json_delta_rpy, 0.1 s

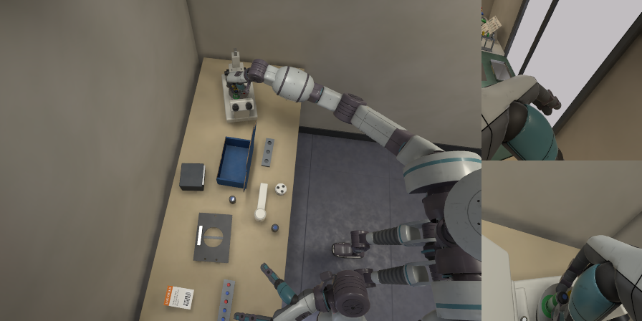R 775 -792 113, 0 0 -100, 85 -53 0, 8, tips 19 37 153, 26 75 155, 9 56 87. L 690 180 578, 78 -42 -47, -47 -88 1, 119, tips 21 14 152, 30 -130 154, 6 -130 154. Base. Camera 709 177 1518, 2 -38 -92, -100 -2 -2

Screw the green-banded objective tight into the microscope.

{"right": {"grip": 0.00, "thumb": {"thumb_x": -2.5, "thumb_y": -11.8, "thumb_z": 2.3}, "index": {"index_x": -2.7, "index_y": 11.1, "index_z": 3.2}}}
